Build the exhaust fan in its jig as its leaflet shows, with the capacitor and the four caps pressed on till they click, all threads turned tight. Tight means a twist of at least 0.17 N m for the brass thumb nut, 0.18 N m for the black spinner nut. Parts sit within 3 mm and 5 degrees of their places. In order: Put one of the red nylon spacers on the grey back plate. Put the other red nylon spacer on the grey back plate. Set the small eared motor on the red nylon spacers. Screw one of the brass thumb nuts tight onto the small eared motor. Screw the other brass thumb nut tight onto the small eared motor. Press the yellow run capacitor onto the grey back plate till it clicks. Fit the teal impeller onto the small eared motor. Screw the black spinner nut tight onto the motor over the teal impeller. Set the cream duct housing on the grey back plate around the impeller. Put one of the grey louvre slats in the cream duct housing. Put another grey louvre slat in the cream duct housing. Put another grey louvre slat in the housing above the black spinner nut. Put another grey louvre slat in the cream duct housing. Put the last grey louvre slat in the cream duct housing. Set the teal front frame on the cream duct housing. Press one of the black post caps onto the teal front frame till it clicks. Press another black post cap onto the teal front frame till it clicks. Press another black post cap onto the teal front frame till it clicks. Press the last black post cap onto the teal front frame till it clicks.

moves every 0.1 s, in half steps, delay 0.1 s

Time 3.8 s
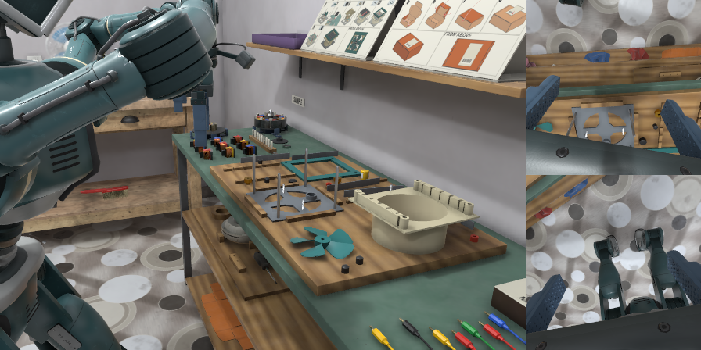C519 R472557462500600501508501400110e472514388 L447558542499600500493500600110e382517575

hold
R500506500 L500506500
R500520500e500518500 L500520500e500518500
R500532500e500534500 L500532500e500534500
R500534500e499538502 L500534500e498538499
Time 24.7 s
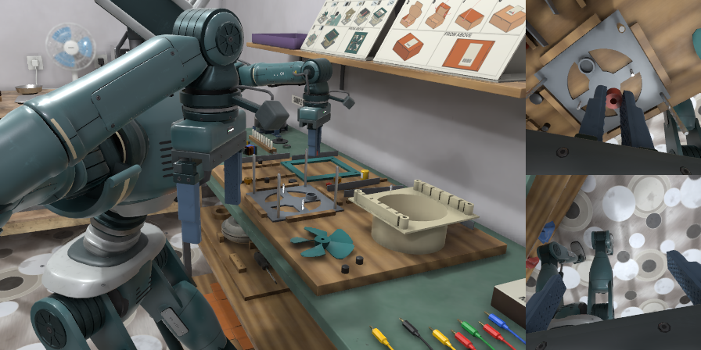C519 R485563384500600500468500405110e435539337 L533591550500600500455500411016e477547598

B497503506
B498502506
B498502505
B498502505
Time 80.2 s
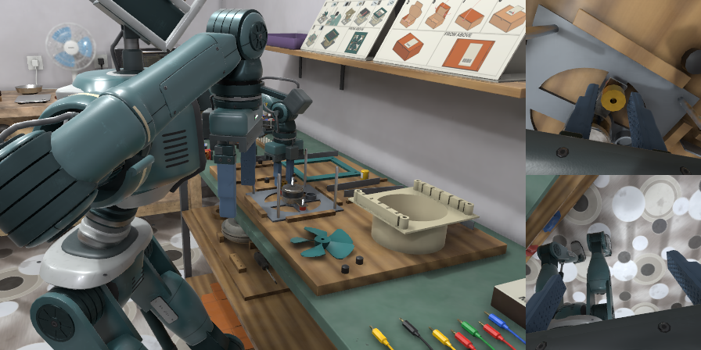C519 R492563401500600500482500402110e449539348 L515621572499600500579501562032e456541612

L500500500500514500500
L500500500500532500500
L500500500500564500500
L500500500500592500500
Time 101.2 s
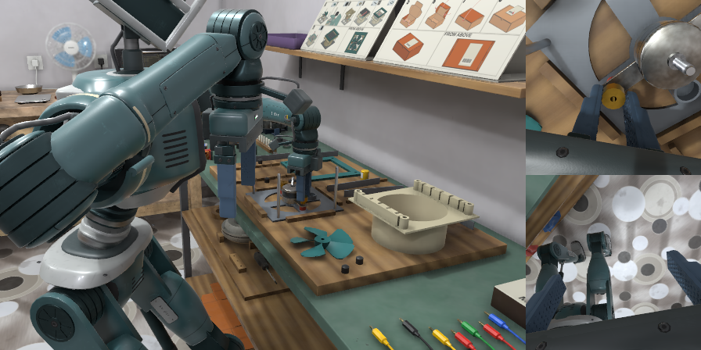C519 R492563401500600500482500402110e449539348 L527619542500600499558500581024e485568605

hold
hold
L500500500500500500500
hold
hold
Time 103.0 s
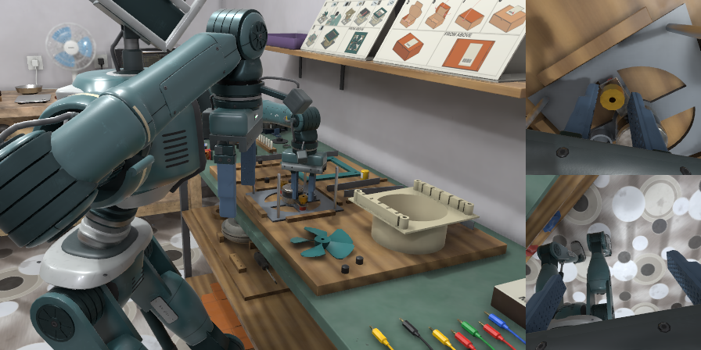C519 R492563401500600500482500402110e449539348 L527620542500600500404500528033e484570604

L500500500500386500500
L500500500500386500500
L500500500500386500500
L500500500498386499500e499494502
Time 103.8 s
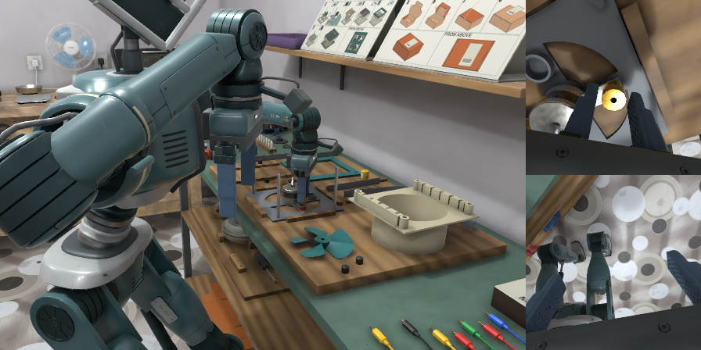C519 R492563401500600500482500402110e449540348 L527620542500600500480500402033e485571604

L500500500500386500500
L498500499500388500500
L500500500500388500500
L500500500500386500500
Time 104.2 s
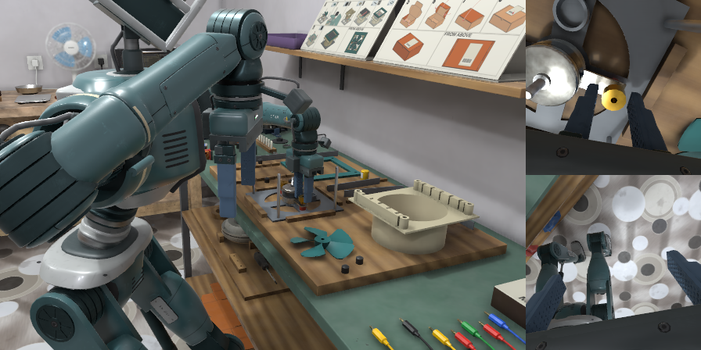C519 R492563401500600500482500402110e449539348 L527620542500600500558500418033e484572604

L500500500500386500500
L500500500500386500500
L500500500500386500500
L500502500500394500500
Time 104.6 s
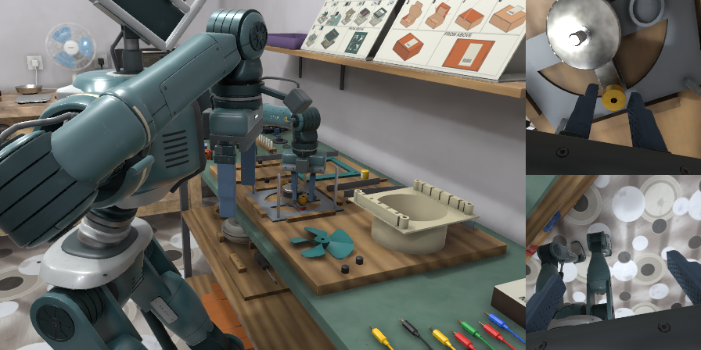C519 R492563401500600500482500402110e449539348 L527620542500600500599500487033e484573604

L500502500500432500500
L500500500500474500500
hold
hold
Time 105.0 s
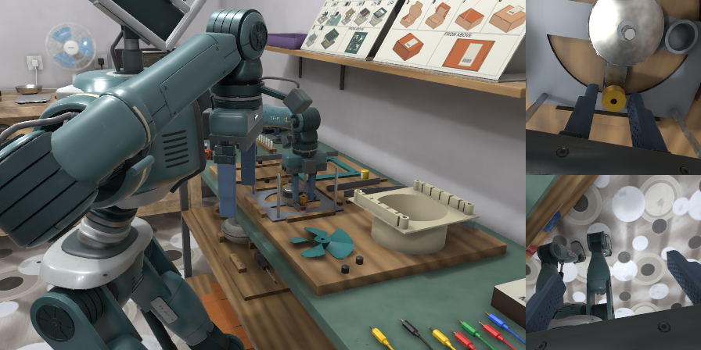C519 R492563401500600500482500402110e449539348 L527620542500600500596500528033e484574603

L500500500500514500467
L500500500500532500500
L500500500500564500500
L500500500500592500500
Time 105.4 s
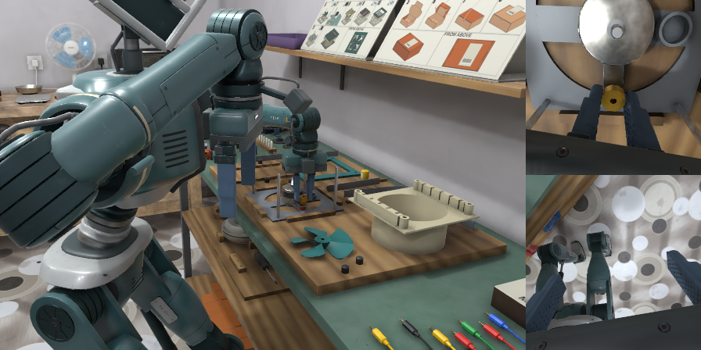C519 R492563401500600500482500402110e449539348 L527620542500600500599500512024e484574604

L500500500500608500500
L500500500500612500500
L500500500500612500500
L500500500500612500500
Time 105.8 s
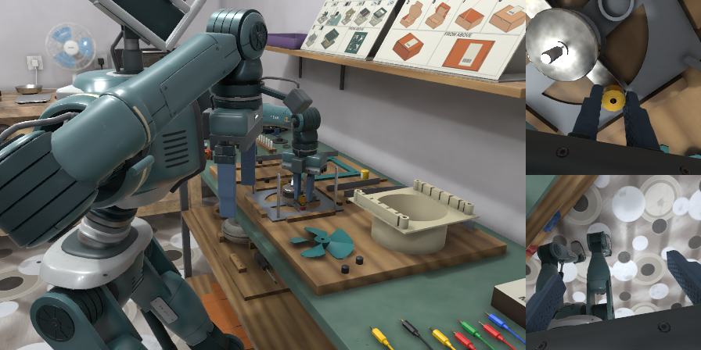C519 R492563401500600500482500402110e449539348 L527620542500600500579500439024e484573604

L500500500500612500500
L500500500500610500500
L499500502500610500500
L499500502501612498500
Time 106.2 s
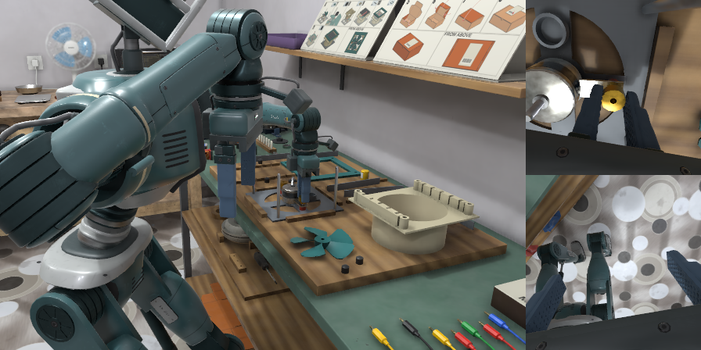C519 R492563401500600500482500402110e449539348 L527620542500600499511499401024e484572604

L499500502501612498500
L499500502500612500500
L499500502500612500500
L499500502501612498500
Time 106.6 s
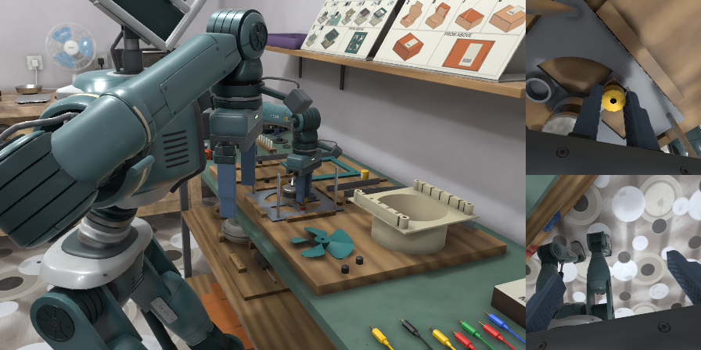C519 R492563401500600500482500402110e449539348 L527620542500600499436499423023e484571604

L499500502501612498500
L499500502501610498500
L499500502501610498500
L499500502501612498500
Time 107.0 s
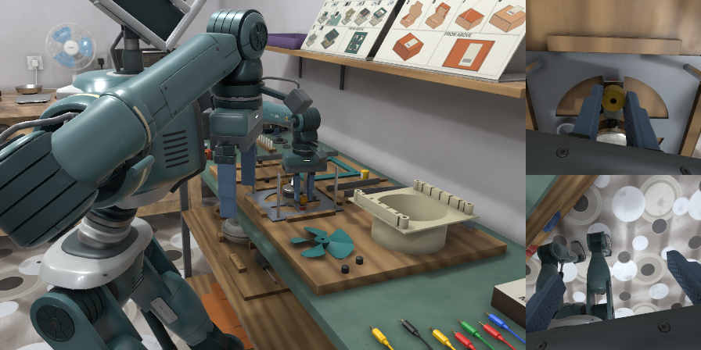C519 R492563401500600500482500402110e449539348 L527620542500600499400500493023e484570604

L499500502501612498500
L499500502501612498500
L500500500501612498500e502490501
L500500500501612498500
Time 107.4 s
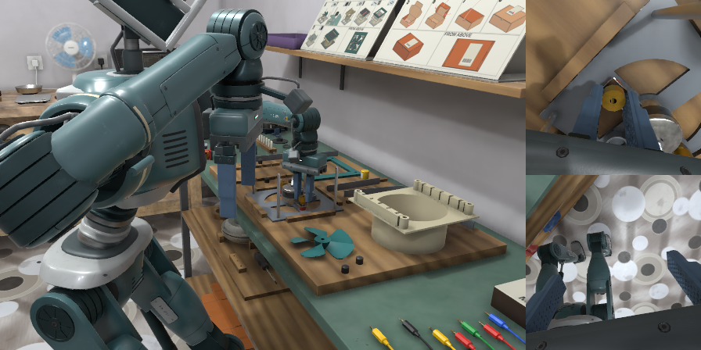C519 R492563401500600500482500402110e449539348 L527620542500600499426500568023e484570604

L500500500500610500500
L500502500500612500500
L500502500501612498500
L500502500501612498500
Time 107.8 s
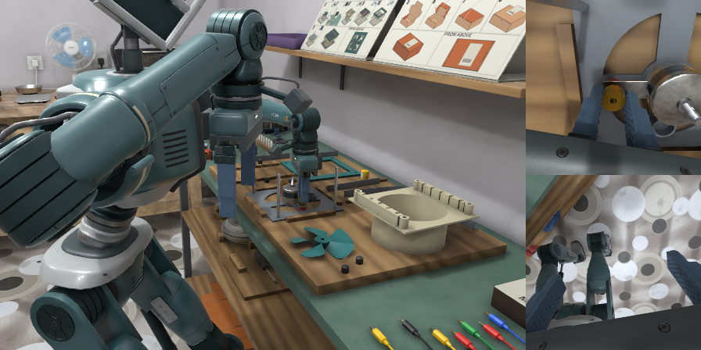C519 R492563401500600500482500402110e449539348 L527620542500600499498501600023e485568605

L500502500500612500500
L500502500500604500500
L500502500501566498500
L500502500501526498500
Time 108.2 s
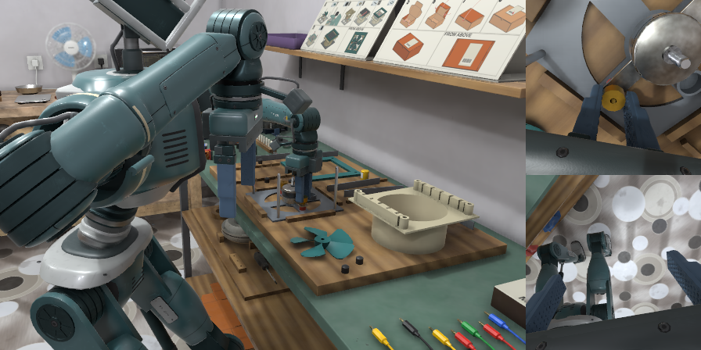C519 R492563401500600500482500402110e449539348 L527620542500600499567501574023e484568605

hold
hold
L500500500500452500510
L500500500500406500509
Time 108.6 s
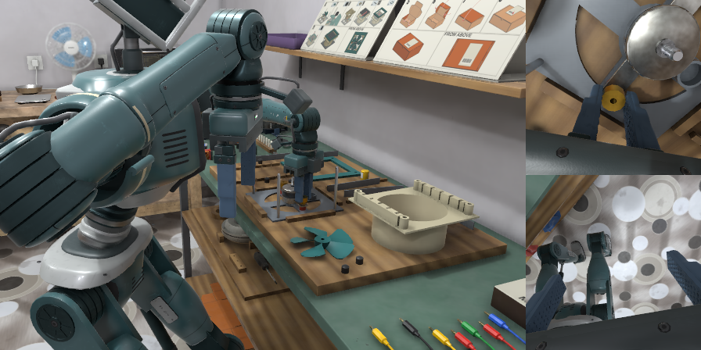C519 R492563401500600500482500402110e449539348 L527620542500600499569501573023e484568605

L500500500500388500500
L500500500500388500500
L500500500500386500500
L500500500500386500500
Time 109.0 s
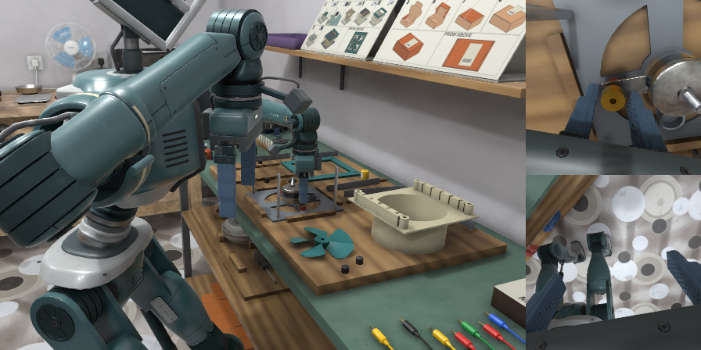C519 R492563401500600500482500402110e449539348 L527620542500600500495500600032e484569605

L500500500499386502500
L500500500499386502500
L500500500500386500500
L500500500500386500500
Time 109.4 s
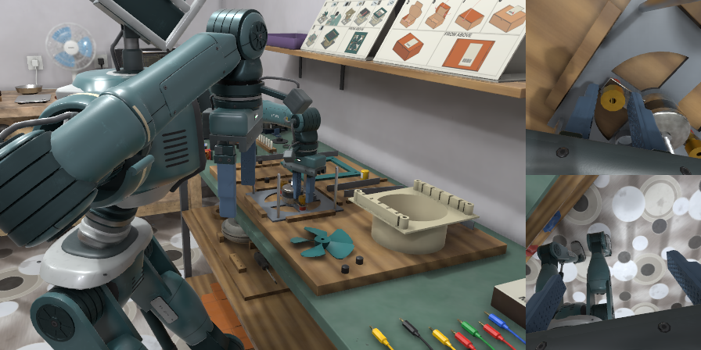C519 R492563401500600500482500402110e449539348 L527620542500600500423500564032e484570604

L500500500500386500500
L500500500500386500500
L500502500500386500500e500494503
L500500500498386499500
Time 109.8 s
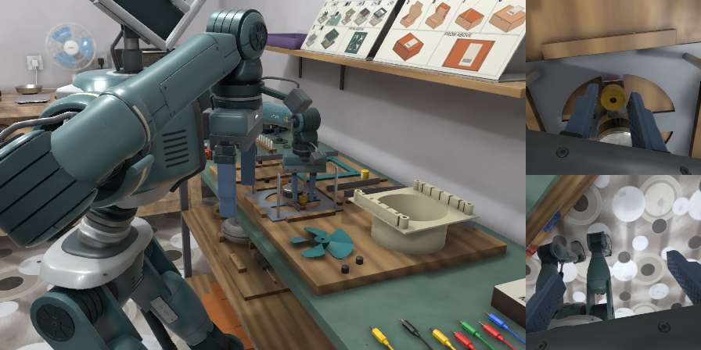C519 R492563401500600500482500402110e449539348 L527620542500600500401500487032e484571604

L500500500498386499500
L500500500500386500500
L500500500499386502500
L500500500499386502500
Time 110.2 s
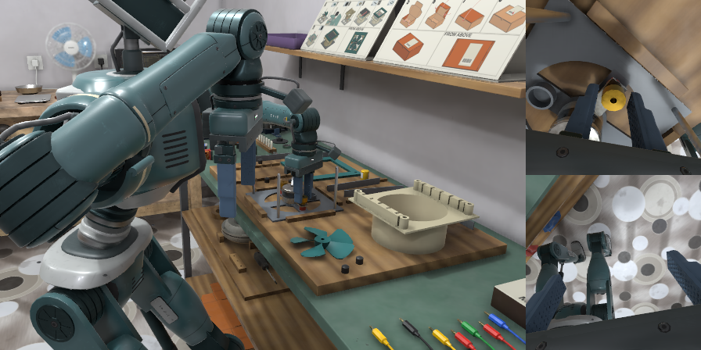C519 R492563401500600500482500402110e449540348 L527620542500600500443500418032e484570604

L500500500500386500500
L500500500500386500500
L500500500500388500500
L500500500500386500500
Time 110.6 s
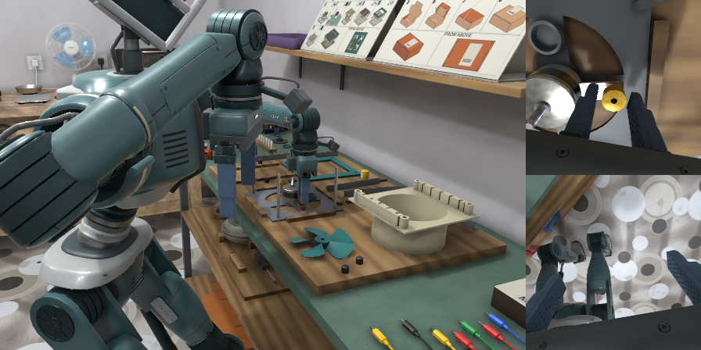C519 R492563401500600500482500402110e449540348 L527620542500600499521499402032e484571604

L500500500500386500500
L500500500499386502500
L500500500499386502500
L500500500500386500500
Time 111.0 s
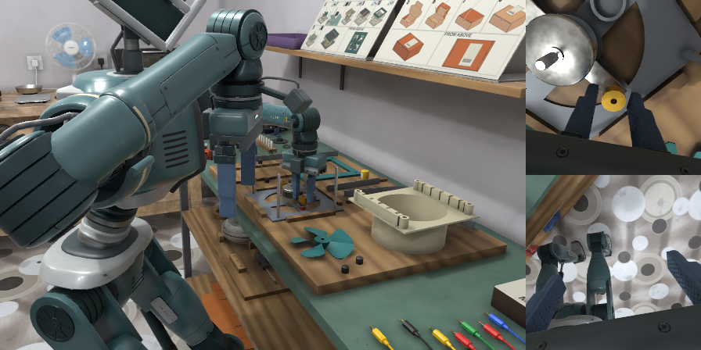C519 R492563401500600500482500402110e449540348 L527620542500600499586500449032e484572604

L500500500500386500500
L500500500500394500500
L500500500500432500500
hold
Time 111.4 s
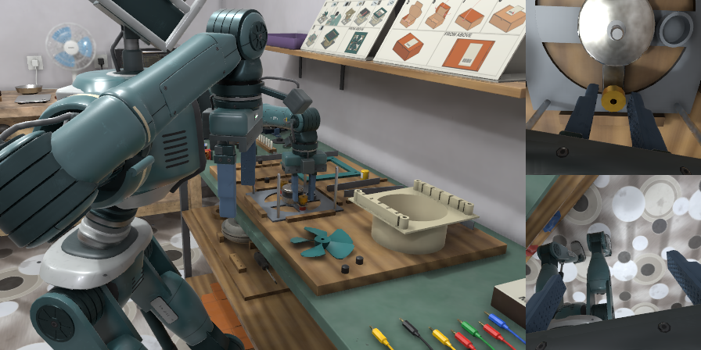C519 R492563401500600500482500402110e449540348 L527620542500600500597500524032e484573604

hold
hold
L500500500500514500467
L500500500500532500500
